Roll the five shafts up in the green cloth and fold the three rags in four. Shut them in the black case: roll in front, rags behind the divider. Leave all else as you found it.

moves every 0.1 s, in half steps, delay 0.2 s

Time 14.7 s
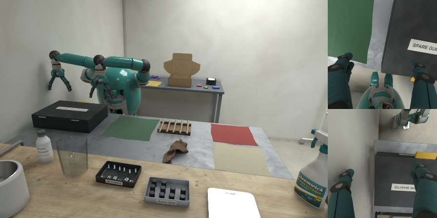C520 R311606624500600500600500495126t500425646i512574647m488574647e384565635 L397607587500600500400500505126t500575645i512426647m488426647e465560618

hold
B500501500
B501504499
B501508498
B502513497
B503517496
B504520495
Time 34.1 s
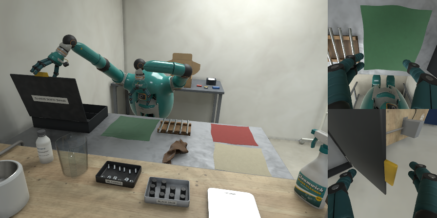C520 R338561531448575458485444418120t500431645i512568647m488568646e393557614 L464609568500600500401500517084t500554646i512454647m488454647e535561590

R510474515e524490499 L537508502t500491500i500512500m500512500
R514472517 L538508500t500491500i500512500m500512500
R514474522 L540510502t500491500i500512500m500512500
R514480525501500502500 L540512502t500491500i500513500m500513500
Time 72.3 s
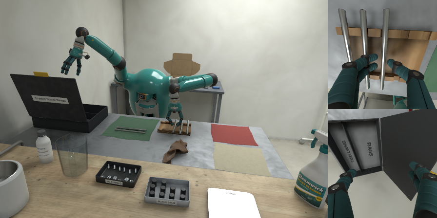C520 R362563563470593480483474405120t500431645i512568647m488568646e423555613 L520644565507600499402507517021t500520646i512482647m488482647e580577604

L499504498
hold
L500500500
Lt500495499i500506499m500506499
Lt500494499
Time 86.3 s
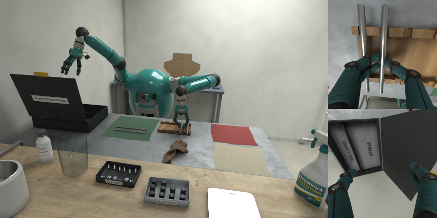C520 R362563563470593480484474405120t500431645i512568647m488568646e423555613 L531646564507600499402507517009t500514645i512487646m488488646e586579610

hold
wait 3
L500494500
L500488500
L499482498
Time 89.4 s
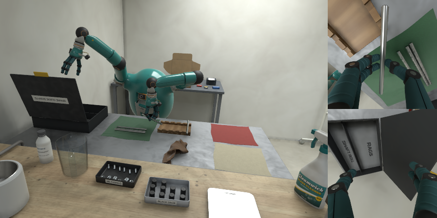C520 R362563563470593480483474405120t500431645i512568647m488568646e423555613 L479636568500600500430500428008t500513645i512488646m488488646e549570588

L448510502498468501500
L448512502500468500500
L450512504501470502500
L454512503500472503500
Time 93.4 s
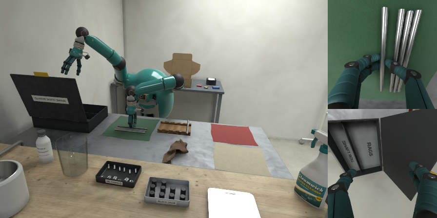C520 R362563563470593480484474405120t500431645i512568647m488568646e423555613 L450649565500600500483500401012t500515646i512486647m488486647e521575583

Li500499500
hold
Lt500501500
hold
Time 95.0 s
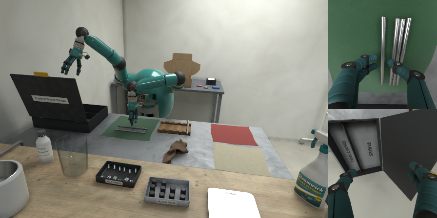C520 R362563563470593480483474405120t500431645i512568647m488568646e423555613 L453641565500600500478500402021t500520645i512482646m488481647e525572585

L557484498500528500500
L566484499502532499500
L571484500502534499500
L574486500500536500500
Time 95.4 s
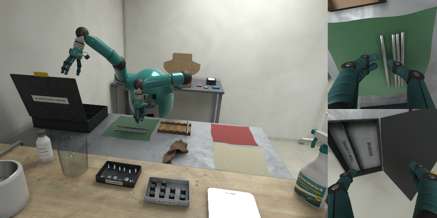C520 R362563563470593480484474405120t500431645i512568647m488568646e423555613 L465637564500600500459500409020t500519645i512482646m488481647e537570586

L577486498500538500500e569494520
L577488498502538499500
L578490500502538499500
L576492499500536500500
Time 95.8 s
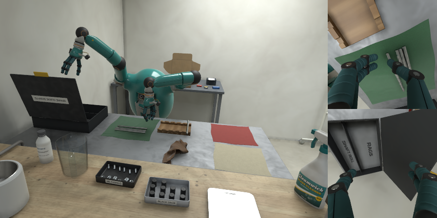C520 R362563563470593480484474405120t500431645i512568647m488568646e423555613 L481634564500600500435500424020t500519645i512482646m488481647e552570590

L573494499499534498500
L568496500500532497500
L564498498502530499500
L564502498502530499500
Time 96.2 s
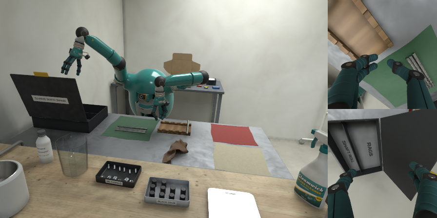C520 R362563563470593480484474405120t500431645i512568647m488568646e423555613 L497633564500600500418500443020t500519645i512482646m488481647e565572595

L567504498500532497500e545500531
L568504500500536497500e544500534
L570504499500536497500
L573508499502536496500
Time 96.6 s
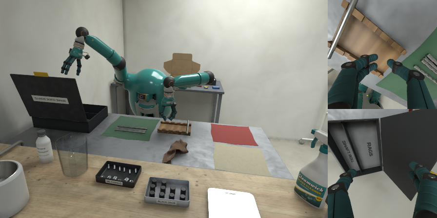C520 R362562563470593480484474405120t500431645i512568647m488568646e423555613 L511633563501600500407501464020t500519645i512482646m488481647e576572602

L573508499501538494500
L570510499499538496500
L566510499500536497500
L558512500502532496500
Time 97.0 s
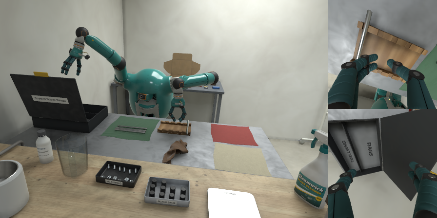C520 R362563563470593480484474405120t500431645i512568647m488568646e423555613 L527635563504600500400504491020t500519645i512482646m488481647e584575609

L552512498501528494500
L542512498499522496500
L530514499500516497500
L518516501500510497500
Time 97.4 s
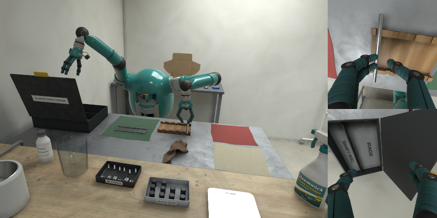C520 R362563563470593480484474405120t500431645i512568647m488568646e423555613 L538637563506600499401506512020t500519645i512482646m488481647e590577615

L510516500
L503520500
L500526500
L500526500
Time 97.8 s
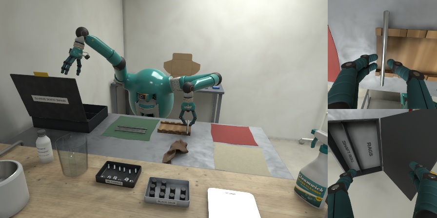C520 R362563563470593480483474405120t500431645i512568647m488568646e423555613 L541641563507600499402507517020t500519645i512482646m488481647e591578616

L500522500
L500514500
hold
hold
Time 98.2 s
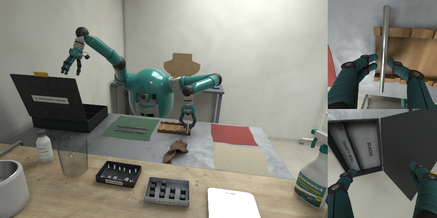C520 R362563563470593480484474405120t500431645i512568647m488568646e423555613 L541646563507600499402507517020t500519645i512482646m488481647e591579615

hold
Lt500495500i500504500m500505500
hold
Lt500495500i500504500m500505500
Lt500501500i500504500m500505500
Lt500501500i500504500m500504500
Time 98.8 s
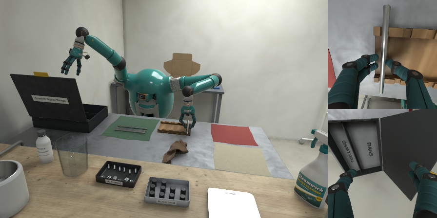C520 R362563563470593480484474405120t500431645i512568647m488568646e423555613 L541646563507600499402507517013t500515645i512485646m488485647e591579615

Lt500497499i500501500m500502499
Lt500493498i500502499m500503498
hold
Li500503498m500504498
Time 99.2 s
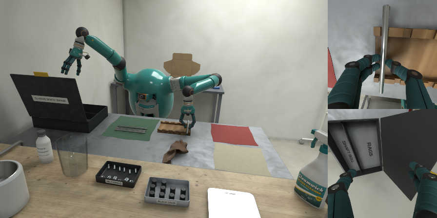C520 R362563563470593480484474405120t500431645i512568647m488568646e423555613 L541646563507600499402507517010t500515645i512488646m488488647e591579615

hold
Lm500504499
Li500503499
hold
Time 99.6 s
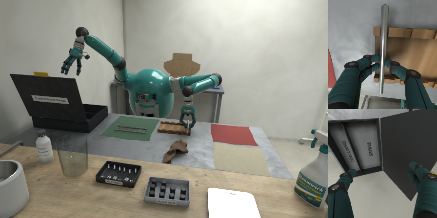C520 R362563563470593480484474405120t500431645i512568647m488568646e423555613 L541646563507600499402507517008t500513645i512488646m488488646e591579615

hold
L500494500
L500488500
L498482501
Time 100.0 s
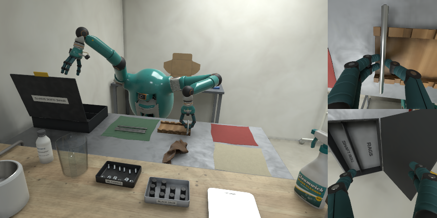C520 R362563563470593480484474405120t500431645i512568647m488568646e423555613 L541646563507600499402507517009t500513645i512488646m488488646e591579615

L498482501
L498482501
L497484500
L493486501501498502500
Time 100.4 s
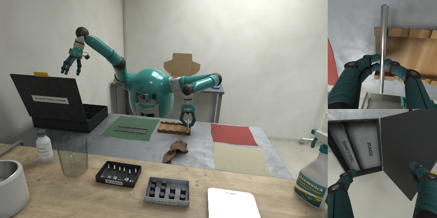C520 R362563563470593480484474405120t500431645i512568647m488568646e423555613 L541643563507600499402507517009t500513645i512488646m488488646e591578615

L486488501501494502500
L476488501498490501500e490490490
L464488503498484501500e486490485
L454488506500478503500e481492479
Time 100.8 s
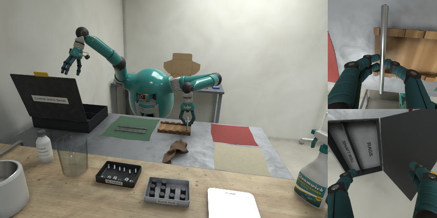C520 R362563563470593480483474405120t500431645i512568647m488568646e423555613 L539640563507600499401507514009t500513645i512488646m488488646e589577614

L447490506501474504500e479494476
L439490507501472504500e472492471
L434492506500470503500e468490469
L429490507498466504500
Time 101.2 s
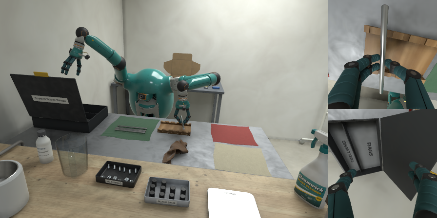C520 R362563563470593480484474405120t500431645i512568647m488568646e423555613 L528637564504600500400504497009t500513645i512488646m488488646e585576609

L428490508499466506500
L428492508501466504500
L427494507500466503500
L431496506500466503500
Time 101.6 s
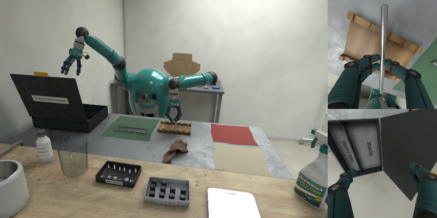C520 R362563563470593480483474405120t500431645i512568647m488568646e423555613 L513636566502600500404502473009t500513645i512488646m488488646e576574602

L435496508500468503500
L439498507500470503500e456488476
L444498506498474501500
L445500505498474501500
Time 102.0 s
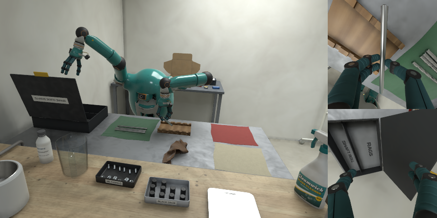C520 R362563563470593480483474405120t500431645i512568647m488568646e423555613 L498635567500600500413500450009t500513645i512487646m488488646e567572595

L447504506500472500500
L444506506500472500500
L444508506500470500500
L444508506500470500500
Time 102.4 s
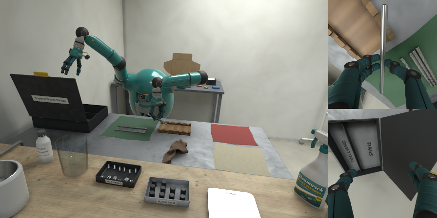C520 R362563563470593480484474405120t500431645i512568647m488568646e423555613 L487636569500600500425500433009t500513645i512487646m488488646e556571591

L444508506498470501500
L444510506498470501500e447492488
L445510505500470500500
L447510506501470502500
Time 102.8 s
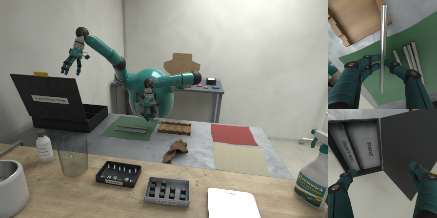C520 R362563563470593480483474405120t500431645i512568647m488568646e423555613 L474638570500600500442500419009t500513645i512487646m488488646e546570587

L449512507501470502500
L452512504498472501500
L455510505498474501500
L458508505500476500500
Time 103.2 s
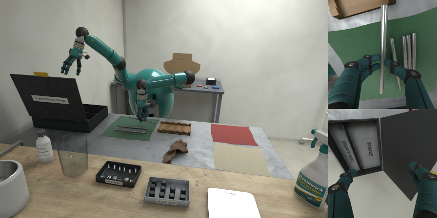C520 R362563563470593480483474405120t500431645i512568647m488568646e423555613 L463641572500600501462500408009t500513645i512487646m488488646e535571585

L461508505500478500500
L465506504500482500500
L471506502500484500500
L483502501
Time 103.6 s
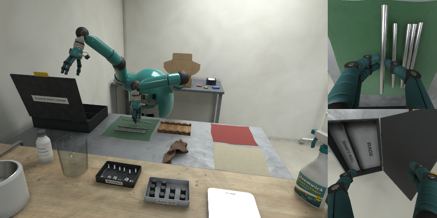C520 R362563563470593480484474405120t500431645i512568647m488568646e423555613 L454643572500600500478500402009t500513645i512487646m488488646e526571585

hold
hold
hold
L500510500
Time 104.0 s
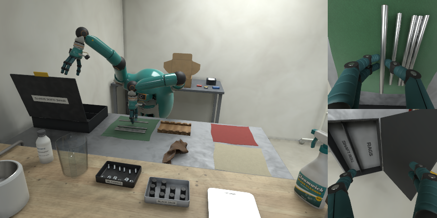C520 R362563563470593480484474405120t500431645i512568647m488568646e423555613 L451643573500600500484500401009t500513645i512487646m488488646e524572584

L500520500
L500522500500498500500
L500518500
L500514497
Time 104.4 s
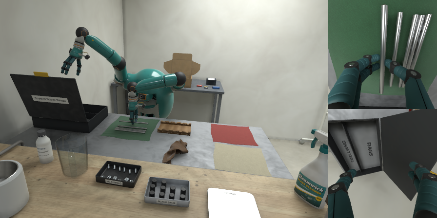C520 R362563563470593480484474405120t500431645i512568647m488568646e423555613 L451646573500600500484500401009t500513645i512487646m488488646e524573584

L499510496
L499504493
L499500493
L498498491
